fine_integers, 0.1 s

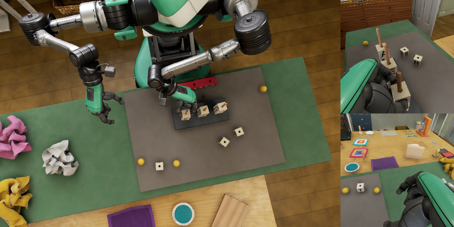R 450 -281 1049, 29 41 -86, 82 -57 0, 38, tips 15 10 125, 15 83 125, 6 44 74, -10 41 66, -21 40 59. L 487 -29 936, 54 -4 -84, -6 -100 2, 17, tips 15 -23 124, 15 -64 126, 6 -45 62, -10 -43 56, -22 -42 51. Base. Camera 602 -119 1865, -13 3 -99, 19 98 0
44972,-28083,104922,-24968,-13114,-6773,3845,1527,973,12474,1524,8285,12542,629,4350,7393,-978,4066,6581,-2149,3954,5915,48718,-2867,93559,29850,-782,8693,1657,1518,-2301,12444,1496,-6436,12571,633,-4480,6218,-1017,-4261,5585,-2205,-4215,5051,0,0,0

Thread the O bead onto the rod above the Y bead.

45031,-28091,104912,-24968,-13112,-6769,3822,1524,984,12475,1529,8234,12540,631,4390,7319,-979,4067,6595,-2123,3947,5853,48736,-2881,93325,29856,-782,8650,1574,1518,-2201,12444,1496,-6537,12571,630,-4490,6224,-1029,-4280,5573,-2167,-4216,5038,-5,-11,2
